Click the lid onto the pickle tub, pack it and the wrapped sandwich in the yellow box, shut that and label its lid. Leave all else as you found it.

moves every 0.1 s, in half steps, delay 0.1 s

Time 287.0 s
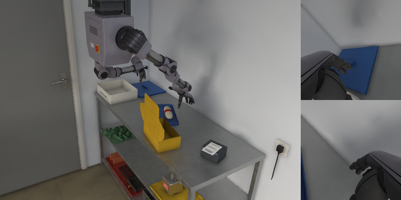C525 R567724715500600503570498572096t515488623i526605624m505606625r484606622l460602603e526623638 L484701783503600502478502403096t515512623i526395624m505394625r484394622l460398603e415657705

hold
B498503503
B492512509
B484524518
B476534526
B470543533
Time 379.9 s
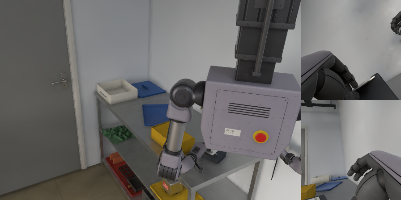C525 R656715562421541545511438577062t515508625i524586626m505586626r486586621l464586610e670680452 L588733579557553563464585461005t515465624i521445626m505445626r489448622l471447609e522685480

Lt500495498i500503498m500502498r500503499l501503500
hold
L501496498r500502499
L499470497r500502499
L499444497m500502500
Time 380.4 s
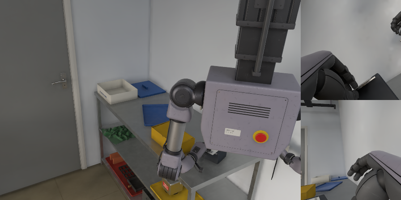C525 R656715562421541545511438577062t515508625i524586626m505586626r486586621l464586610e670680452 L588732579557553563464585461000t515462623i521447625m505447624r489449622l471450609e522685478

L499430497
L498426499
L501426503
L498426504i500502500
L480438515
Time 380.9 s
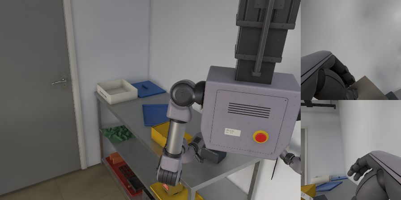C525 R656715562421541545511438577062t515508625i524586626m505586626r486586621l464586610e670680452 L588715579557553562464585461000t515461623i521448625m505448625r489450621l471451609e522684470

L457448533500502500500
L429464556500504500500t500498500
L409474571501506498500
L403480575500506500500t501497500
L403482575500506500500i500502499m500502499l500501500
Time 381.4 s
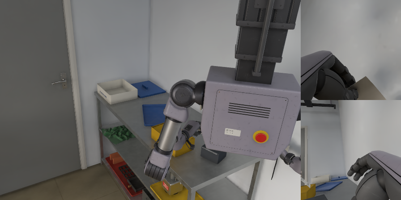C525 R656715562421541545511438577062t515508625i524586626m505586626r486586621l464586610e670680452 L571702592560553560463585462000t515461624i521448625m505447625r489450621l471451609e498679484

L403492575500506500500
L399502578502506501500t500497499i500503499
L406520574501506498500m500502500
L419534563501504498500
L454526534500502500500t500496499
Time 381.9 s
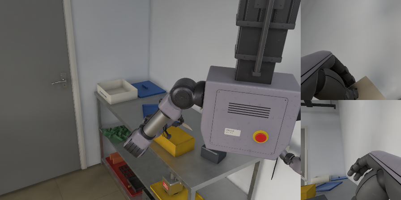C525 R656715562421541545511438577062t515508625i524586626m505586626r486586621l464586610e670680452 L545703612564553556461585465000t515461624i521448625m505448625r489450621l472451609e487669507

L487510510
hold
hold
L502520501
L503540499
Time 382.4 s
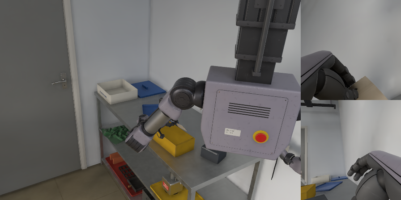C525 R656715562421541545511438577062t515508625i524586626m505586626r486586621l464586610e670680452 L541705614564553556460585465000t515461624i521448625m505448625r489450621l472451609e487669508

L502546496500498500500
L496542494
L487542490
L485540489
L485540489
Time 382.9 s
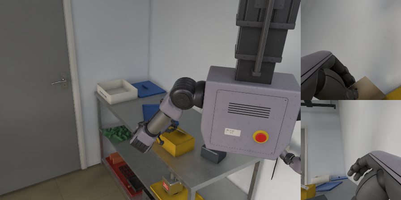C525 R656715562421541545511438577062t515508625i524586626m505586626r486586621l464586610e670680452 L540717613563553557461585465000t515461624i521448625m505448625r489450621l472451609e492671511

L488540488
L493530492
L495518496
L496510498
hold
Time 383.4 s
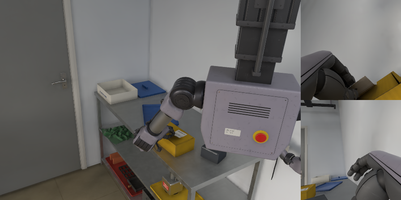C525 R656715562421541545511438577062t515508625i524586626m505586626r486586621l464586610e670680452 L537726610563553557461585465000t515461624i521448625m505448625r489450621l472451609e496672515

hold
hold
hold
hold
hold
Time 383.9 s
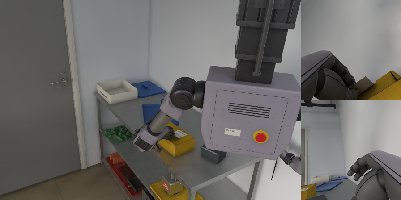C525 R656715562421541545511438577062t515508625i524586626m505586626r486586621l464586610e670680452 L537726610563553557461585465000t515461624i521448625m505448625r489450621l472451609e496672515

L497498501
hold
hold
hold
L505498504484502517500t500498499i500501499
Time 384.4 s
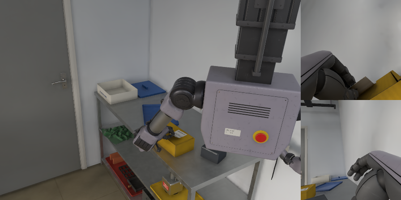C525 R656715562421541545511438577062t515508625i524586626m505586626r486586621l464586610e670680452 L537726611563553557461585465000t515461624i521448625m505448625r489450621l472451609e496672515

L510494507469502534500t501500500i500501500m500501500
L510490507468500538500t500501500i500499500m500499500r500499500l500499500
L511490509471498535500i500499500
L512492512472498533500t500501500i500498500m500498500r500498500l500498500
L514494513468500536500t500502500i500498500m500498500r500498500l500498500
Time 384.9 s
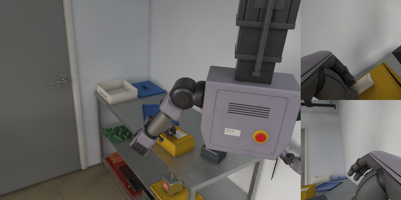C525 R656715562421541545511438577062t515508625i524586626m505586626r486586621l464586610e670680452 L539725612542583536437555445000t515462624i521447625m505447625r489449621l471450609e494674507

L514498513466500542500t500506500i501494500m500494500r499494500l499496500
L515502515462498546500t500511500i501490500m500490500r499493499l497486501
L513508515458498549500t500515500i501488501m500488500r499489500l497484501
L512514512456498548500t500518500i501489501m500489500r499486501l498489500
L510512507464500541500t500515500l499494499
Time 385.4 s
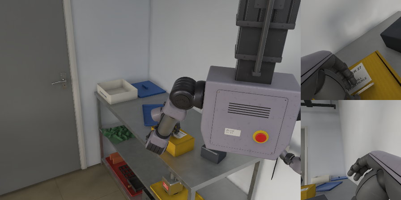C525 R656715562421541545511438577062t515508625i524586626m505586626r486586621l464586610e670680452 L541727615503600503426504433028t516477624i522434626m505434625r488436621l468435610e515677519

L507508503476500529500l499495499
L503506499487500514500t500504500
Lt499500500
Lt500495500i500503500m500501500r500503500l500502500
Lt500490500i500504499m500502500r501506500l501506500
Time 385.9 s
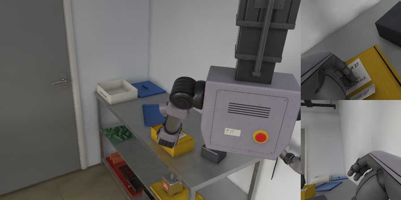C525 R656715562421541545511438577062t515508625i524586626m505586626r486586621l464586610e670680452 L541727615490599491426487434038t515484624i522432626m505431625r487430622l467430609e523675525

Lt499506500i500499500m500499500r500499500l500499500
Li500498500m500499500r500497500
Lt500507500l499497500
Lt500507500
hold
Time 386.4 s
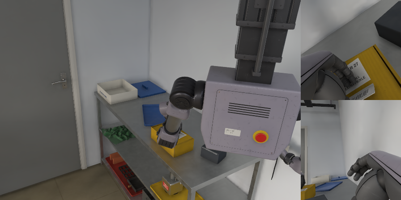C525 R656715562421541545511438577062t515508625i524586626m505586626r486586621l464586610e670680452 L541727615490599491426487434041t515489624i522434625m505431625r487430622l467430609e523675525

hold
hold
hold
Lt500501500
hold
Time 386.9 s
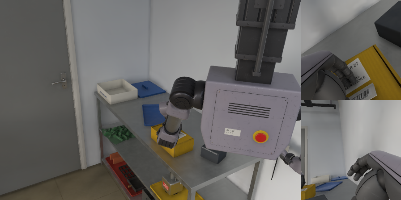C525 R656715562421541545511438577062t515508625i524586626m505586626r486586621l464586610e670680452 L541727615490599491426487434044t515492624i522434625m505431625r487430622l467430609e523675525

hold
hold
Lt500499501
hold
hold
Lt500499501
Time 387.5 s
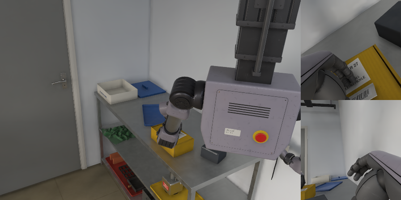C525 R656715562421541545511438577062t515508625i524586626m505586626r486586621l464586610e670680452 L541727615490599491426487434044t514492625i522434625m505431625r487430622l467430609e523675525

hold
hold
Lt499502500
hold
hold
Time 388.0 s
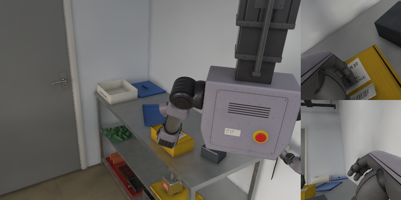C525 R656715562421541545511438577062t515508625i524586626m505586626r486586621l464586610e670680452 L541727615490599491426487434044t514491626i522434625m505431625r487430622l467430609e523675525

L500504500t499507500
hold
Lt499507500
Lt499507499
L498504499499500502500t499509498
